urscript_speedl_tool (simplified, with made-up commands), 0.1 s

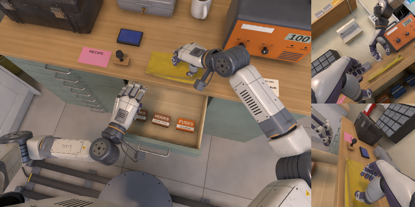R 73 657 373, -13 98 12, -72 -18 67, 44, tips 15 17 125, 21 76 125, 4 76 125, -13 77 122, -28 79 109. L -75 668 263, 30 65 69, -26 76 -60, 52, tips 15 -13 125, 21 -80 126, 4 -80 125, -13 -81 122, -28 -83 109. Base. Camera 890, -4 94 34, 100 4 0

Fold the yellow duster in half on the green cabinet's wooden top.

right: speedl(in_tool([-0.016, 0.056, 0.026, 0.23, 0.10, -0.67]), a=5)
right: rq_move(136)
right: set_thumb([0.000, 0.000, 0.000])
right: set_index([0.000, 0.000, 0.000])
right: set_middle([0.000, 0.000, 0.000])
right: set_ring([0.000, 0.000, 0.000])
right: set_little([0.000, 0.000, 0.000])
left: speedl(in_tool([0.005, 0.009, -0.007, 0.10, -0.02, 0.02]), a=5)
left: rq_move(116)
left: set_thumb([0.000, 0.000, 0.000])
left: set_index([0.000, 0.000, 0.000])
left: set_middle([0.000, 0.000, 0.000])
left: set_ring([0.000, 0.000, 0.000])
left: set_little([0.000, 0.000, 0.000])
set_base([0.000, 0.000, 0.00])
